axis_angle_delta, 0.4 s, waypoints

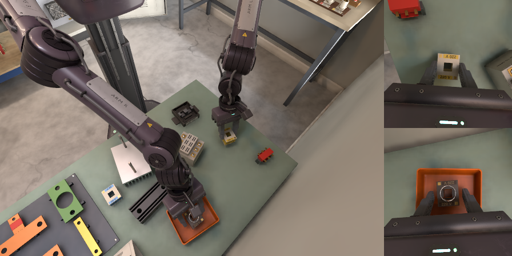R 741 -113 900, 47 1 -88, 2 -100 1, 58. L 592 155 916, 33 -8 -94, -22 -98 0, 44. Base. Camera 782 -180 1568, -38 32 -87, 58 81 4

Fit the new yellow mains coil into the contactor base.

right position: -0.1 0.0 0.1
left position: -6.6 -2.2 4.0; rotation: -0.03 0.00 1.00 4.9; gripper: 3.9
base: 0.0 0.0 0.0
